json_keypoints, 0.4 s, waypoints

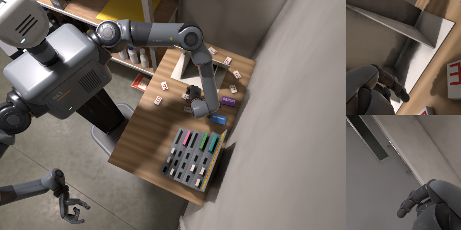R 420 -368 116, 87 44 -21, 47 -87 14, 23, tips 16 19 123, 26 74 125, 6 44 75, -13 40 67. L 353 405 51, -49 -10 -87, 42 -90 -13, 26, tips 17 -17 123, 26 -75 125, 6 -44 75, -13 -40 67. Base. Camera 614 0 1145, -21 22 -95, 72 69 0
{"right": {"points": [315.7, -420.5, 141.6, 410.1, -348.8, 113.1, 430.6, -386.4, 119.1], "thumb": [16.3, 19.0, 123.4], "index": [26.0, 73.8, 125.1], "middle": [5.6, 43.7, 74.5], "ring": [-13.1, 39.8, 66.6]}, "left": {"points": [411.1, 417.5, 155.4, 362.1, 384.4, 48.5, 343.0, 425.7, 54.4], "thumb": [16.9, -17.1, 123.5], "index": [26.1, -75.1, 124.9], "middle": [5.6, -43.9, 75.3], "ring": [-13.1, -40.4, 66.6]}, "base": [0.0, 0.0, 0.000]}

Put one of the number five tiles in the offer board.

{"right": {"points": [315.8, -420.7, 141.3, 410.1, -348.8, 112.7, 430.8, -386.7, 118.8], "thumb": [15.8, 19.2, 123.4], "index": [25.5, 73.9, 125.1], "middle": [5.6, 44.0, 74.3], "ring": [-13.1, 39.8, 66.7]}, "left": {"points": [403.0, 413.2, 123.7, 354.3, 379.9, 16.7, 335.5, 421.5, 22.2], "thumb": [16.9, -18.7, 123.5], "index": [26.1, -73.7, 124.9], "middle": [5.6, -43.9, 75.4], "ring": [-13.5, -40.5, 66.4]}, "base": [0.1, 0.0, 0.000]}
